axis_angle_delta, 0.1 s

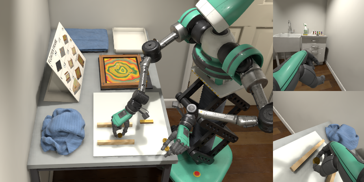R 630 91 36, 0 1 -100, 100 -5 0, 9, tips 15 29 124, 16 63 126, 7 44 64, -10 41 57, -22 41 52. L 546 359 152, 75 0 -66, -28 -91 -31, 23, tips 15 -21 124, 15 -74 126, 6 -43 74, -10 -40 66, -21 -39 60. Base. Camera 1194 1163 1300, -40 -67 -63, -88 46 7

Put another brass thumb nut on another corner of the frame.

right position: -0.6 -2.7 2.9; rotation: -0.01 -0.01 -1.00 2.1; gripper: 0.0; thumb: 0.1 1.2 -0.3; index: 0.2 -1.3 -0.4; middle: 0.0 0.0 -0.1; ring: -0.1 0.1 -0.1; little: 0.0 0.0 -0.1
left position: 0.0 0.0 0.0; gripper: 2.3; thumb: 0.0 0.0 0.0; index: 0.0 0.0 0.0; middle: 0.0 0.0 -0.1; little: 0.0 0.0 -0.1
base: 0.0 0.0 0.0
